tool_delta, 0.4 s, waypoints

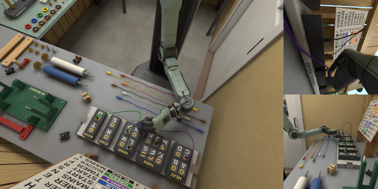R 14 774 168, -87 49 9, -35 -47 -81, 0, tips 19 41 148, 22 70 150, 8 52 83, -14 49 74. Base. Camera 852, 2 91 41, 100 -2 0

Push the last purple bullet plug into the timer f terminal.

R499516483509520503499t501505498i501496499m500501496r500501496 B500500500
